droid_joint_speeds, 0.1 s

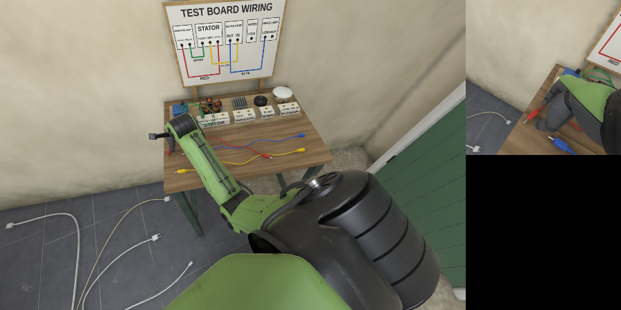R joints 23 1 95 -79 26, 617 -146 38, 10 26 -96, 93 -36 0, 19, tips 15 23 124, 15 70 125, 6 43 74, -10 41 66. Torso joints 637. Base. Camera 106 -46 613, 46 -37 -81, -63 -78 0

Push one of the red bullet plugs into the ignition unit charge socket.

[0.02, 0.04, 0.12, -0.17, -0.03, 0.81, 0.000, 0.000, 0.000, 0.000, 0.000, 0.000, 0.000, 0.000, 0.000, 0.000, 0.000, 0.000, 0.000, 0.000, 0.000, 0.00]
